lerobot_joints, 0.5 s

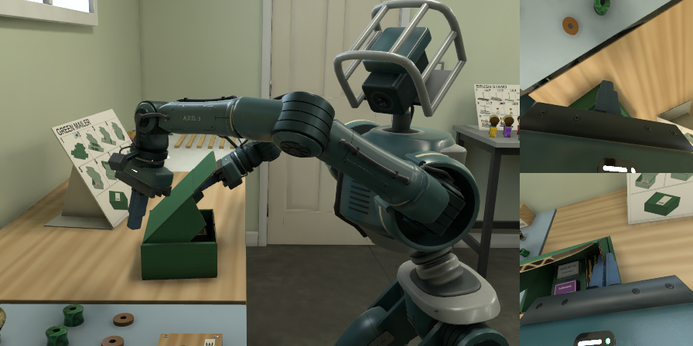R joints 106 50 -99 136 41 -83 94, 479 -156 131, 85 0 -52, -2 -100 -3, 2. L joints 123 18 -121 70 120 -74 87, 589 116 143, 22 -4 -97, 68 -71 19, 0. Torso joints 270. Base. Camera 462 1113 481, -11 -97 -23, -99 11 2
{"right_j1.pos": 106.3, "right_j2.pos": 49.8, "right_j3.pos": -98.9, "right_j4.pos": 136.3, "right_j5.pos": 41.0, "right_j6.pos": -83.2, "right_j7.pos": 93.9, "right_grip.pos": 2, "left_j1.pos": 123.3, "left_j2.pos": 18.1, "left_j3.pos": -121.4, "left_j4.pos": 69.7, "left_j5.pos": 119.6, "left_j6.pos": -73.5, "left_j7.pos": 86.6, "left_grip.pos": 0, "t1.pos": 270.4, "forward.pos": 0.0, "left.pos": 0.0, "turn_left.pos": 0.0}

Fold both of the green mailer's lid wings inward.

{"right_j1.pos": 106.3, "right_j2.pos": 49.8, "right_j3.pos": -98.9, "right_j4.pos": 135.9, "right_j5.pos": 41.6, "right_j6.pos": -83.0, "right_j7.pos": 93.6, "right_grip.pos": 0, "left_j1.pos": 112.8, "left_j2.pos": 4.5, "left_j3.pos": -118.6, "left_j4.pos": 41.1, "left_j5.pos": 128.2, "left_j6.pos": -81.1, "left_j7.pos": 93.3, "left_grip.pos": 0, "t1.pos": 270.1, "forward.pos": 0.0, "left.pos": 0.0, "turn_left.pos": 0.0}
